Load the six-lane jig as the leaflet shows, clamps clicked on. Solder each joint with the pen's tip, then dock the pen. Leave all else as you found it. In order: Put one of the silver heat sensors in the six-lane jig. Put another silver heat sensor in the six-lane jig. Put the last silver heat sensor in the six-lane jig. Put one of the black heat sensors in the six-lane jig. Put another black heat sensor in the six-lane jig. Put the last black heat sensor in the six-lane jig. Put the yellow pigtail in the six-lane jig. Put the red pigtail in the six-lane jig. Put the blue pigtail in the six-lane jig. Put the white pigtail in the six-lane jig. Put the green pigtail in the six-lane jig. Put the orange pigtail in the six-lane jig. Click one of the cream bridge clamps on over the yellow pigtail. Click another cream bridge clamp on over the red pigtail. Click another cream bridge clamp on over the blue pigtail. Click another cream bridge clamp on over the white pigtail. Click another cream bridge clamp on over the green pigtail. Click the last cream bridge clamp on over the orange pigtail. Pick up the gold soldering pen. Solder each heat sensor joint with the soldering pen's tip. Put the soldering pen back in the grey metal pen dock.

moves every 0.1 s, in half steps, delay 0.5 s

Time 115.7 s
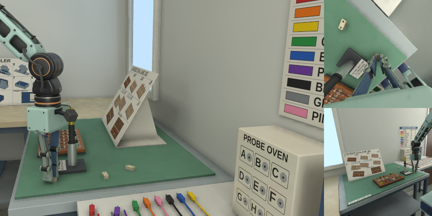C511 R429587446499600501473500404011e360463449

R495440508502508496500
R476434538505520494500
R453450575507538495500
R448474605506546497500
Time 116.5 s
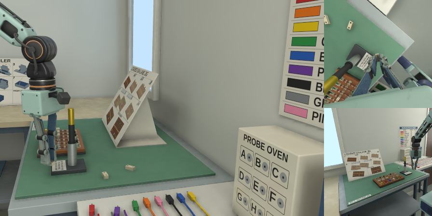C511 R425576452503600503462504408011e350461450

R488504631503548506500
R486496625499544510500
R487492615497542512500
R488502589497532508500
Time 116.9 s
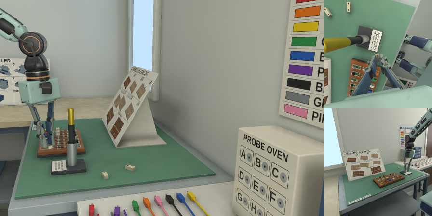C511 R416574478507600505431509428011e338460453

R491516559499518506500
R497520530500508502500
R499520508
R500512500
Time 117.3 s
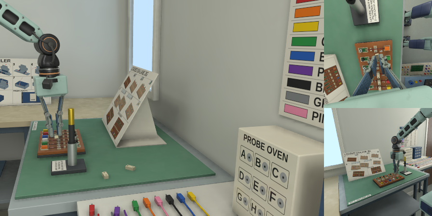C511 R413574503504600503412505453011e347461457

R500504498502500500500
hold
R500500500
hold
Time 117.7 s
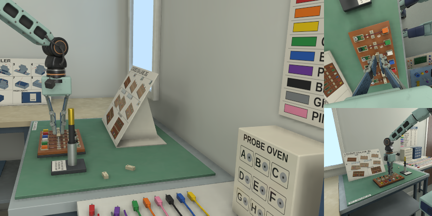C511 R411577517500600500405500468011e357463462

R500502500
R500504500
R500506500
R500508500
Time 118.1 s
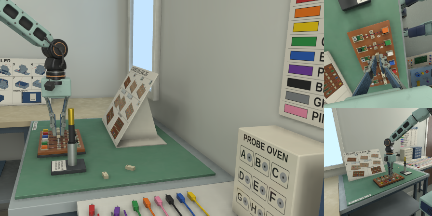C511 R411578517500600500405500468011e358464462

R498508500
R500508500
hold
hold
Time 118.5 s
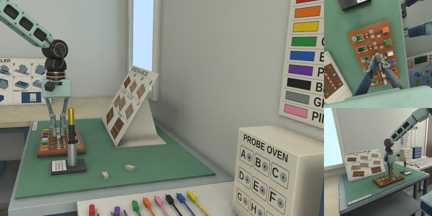C511 R411579517500600500405500468011e358464463

hold
R500510500
R500520500
R500518500
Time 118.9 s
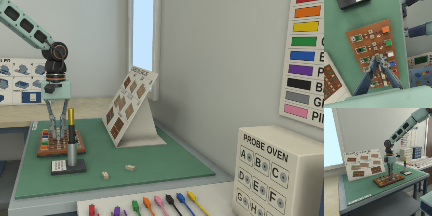C511 R411580517500600500405500468011e359464463

R500518500
R500512500
R500504500
hold
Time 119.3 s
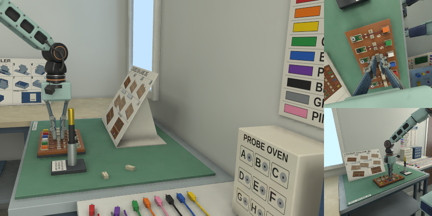C511 R411581517500600500405500468011e359464463

hold
R500500500
hold
hold
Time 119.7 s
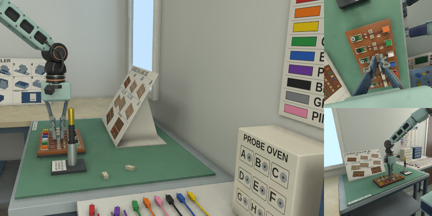C511 R411581517500600501405500468011e359464463

hold
R500500500500500500512
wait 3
R500498500
R509480493
R522460482498498502500
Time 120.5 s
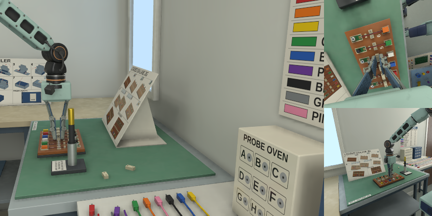C511 R411581517500600501405500468014e359464463

R551464461
R579484438496496502500
R595500426496496504500
R601504423498496502500
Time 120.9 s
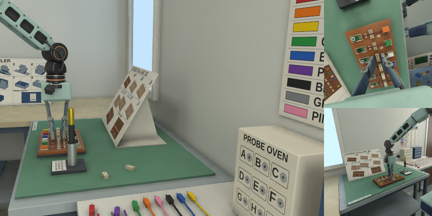C511 R411581517500600500405500468023e359464463

R601504427498496500500
R600502431498496500500
R595502420500496500500
R583500408502494498500
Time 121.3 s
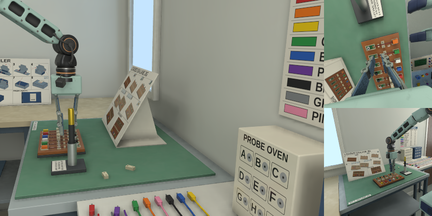C511 R421574509499600499406499466023e361464461

R564498394
R549498387500496496500
R534504391502496496500
R525514400502498496500
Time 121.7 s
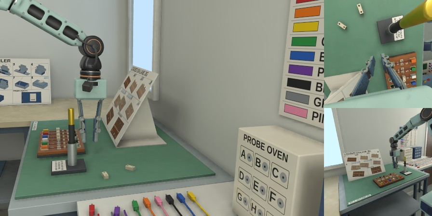C511 R447575491497600498407496463023e374469458

R516528431
R508538467
R504530486
hold
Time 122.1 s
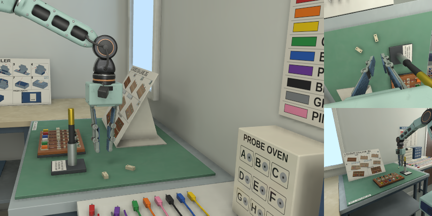C511 R460575468498600499409498459023e381473451

hold
hold
R500510500
R500520500
